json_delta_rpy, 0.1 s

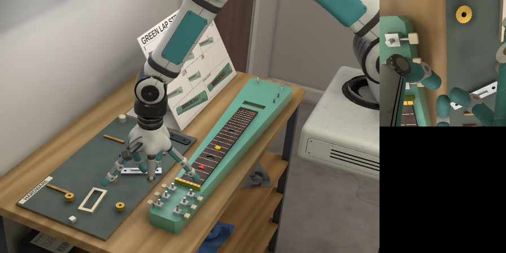R 517 211 76, 2 0 -100, 56 -83 1, 18, tips 0 -17 132, 106 -34 135, 10 14 133, -10 14 133, -111 -36 130. Base. Camera -56 1243 976, 35 -77 -54, -90 -44 4

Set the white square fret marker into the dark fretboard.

{"arm": {"position": {"x": 15.5, "y": 23.9, "z": -0.1}, "rotation": {"roll": -0.1, "pitch": 0.1, "yaw": 6.1}}}
